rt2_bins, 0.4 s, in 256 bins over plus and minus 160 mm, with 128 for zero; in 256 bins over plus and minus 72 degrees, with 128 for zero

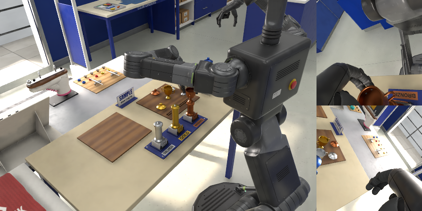R 520 -398 376, 1 0 -100, 71 71 0, 69, tips 15 5 124, 23 89 126, 7 88 126, -10 40 66, -21 39 60. L 336 62 189, 0 0 -100, 69 72 0, 46, tips 15 -15 124, 24 -76 125, 6 -77 125, -10 -42 56, -22 -42 51. Base. Camera -517 865 926, 67 -47 -58, -60 -80 -6

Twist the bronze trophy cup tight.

0 128 128 128 128 128 128 71 128 128 128 128 128 128 128 128 128 128 128 128 128 128 128 128 127 128 128 128 47 171 128 128 128 128 128 128 128 128 128 128 128 128 128 128 128 128 128 128
